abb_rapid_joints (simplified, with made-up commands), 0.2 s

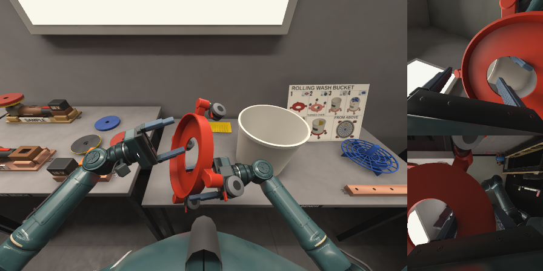R joints 11 18 -27 103 108 -70 94, 344 35 241, -19 98 2, -96 -18 -19, 73. L joints 10 38 -19 115 124 -41 -159, 433 80 334, 31 -94 15, -4 -17 -98, 101. Torso joints 395. Base. Head 0 42. Camera 114 0 629, 74 0 -67, 0 -100 0
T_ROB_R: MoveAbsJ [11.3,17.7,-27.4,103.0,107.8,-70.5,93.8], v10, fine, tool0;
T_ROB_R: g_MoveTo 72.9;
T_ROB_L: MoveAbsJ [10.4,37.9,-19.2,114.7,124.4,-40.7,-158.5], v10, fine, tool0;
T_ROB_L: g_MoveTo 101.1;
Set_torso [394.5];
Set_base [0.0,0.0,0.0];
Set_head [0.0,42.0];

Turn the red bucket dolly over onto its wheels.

T_ROB_R: MoveAbsJ [11.3,17.7,-27.3,103.2,107.7,-70.5,92.6], v20, fine, tool0;
T_ROB_R: g_MoveTo 63.0;
T_ROB_L: MoveAbsJ [13.5,36.2,-23.4,115.3,120.0,-36.8,-155.1], v150, fine, tool0;
Set_base [0.0,-0.1,0.0];
Set_head [0.0,41.9];
